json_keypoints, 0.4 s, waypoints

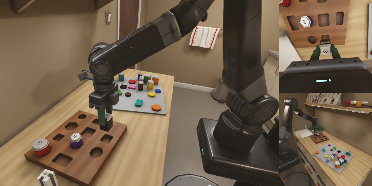R 562 129 133, 0 0 -100, -15 -99 0, 36. Camera 384 537 497, 13 -86 -50, -98 -20 8
{"arm": {"points": [562.3, 128.6, 252.5, 566.0, 156.3, 132.5, 557.6, 101.0, 132.5]}}

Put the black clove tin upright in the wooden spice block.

{"arm": {"points": [562.2, 129.8, 244.8, 565.2, 152.5, 124.9, 558.5, 108.1, 124.7]}}
